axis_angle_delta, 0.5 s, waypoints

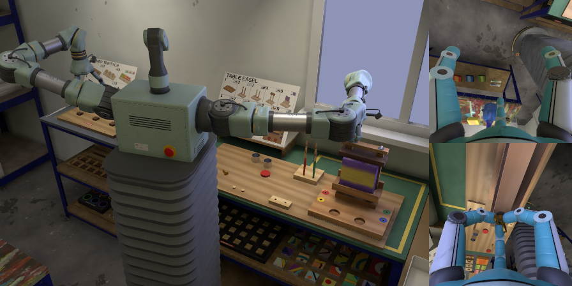R 355 -621 313, 0 -1 -100, -88 48 0, 10, tips 0 -14 132, 13 6 132, -10 5 132. L 243 459 441, 0 0 -100, 48 -88 0, 142, tips 0 82 147, 71 -41 147, -71 -41 147. Base. Camera -1136 -600 1131, 81 29 -50, 32 -95 -3

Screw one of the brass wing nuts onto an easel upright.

right position: 0.1 0.0 0.0; rotation: 0.01 0.00 -1.00 50.0; gripper: 0.0; thumb: 0.0 0.6 -0.4; index: -1.1 -0.9 -0.9; middle: 0.8 -0.3 -0.4
left position: 0.0 0.0 0.0
base: 0.0 0.0 0.0
